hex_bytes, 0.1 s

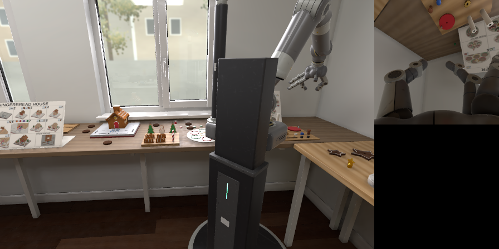R 806 171 1232, 28 83 48, -86 0 50, 44, tips 0 -34 176, 30 125 157, 0 33 178, -30 125 157. Base. Camera 505, 0 32 95, 100 1 0

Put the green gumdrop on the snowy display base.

8017FA7FD800800800B668008008008008008008008008008008008008C380386B
